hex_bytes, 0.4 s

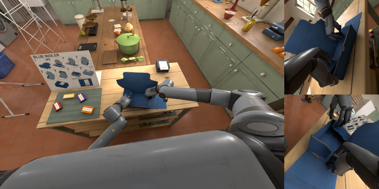R 62 693 387, 2 99 13, -99 1 11, 0, tips 16 36 123, 24 48 124, 6 51 124, -13 53 120. L -125 643 306, -21 93 32, -58 15 -80, 47, tips 16 -15 123, 26 -78 125, 6 -78 125, -15 -78 121. Head -8 59. Camera 1493, 0 85 52, 100 0 0

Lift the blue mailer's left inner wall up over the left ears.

8007FF800800800800FFF8008008008008008008008008008008008007DA78586679E711822831800800800800800800800800800800800800800800
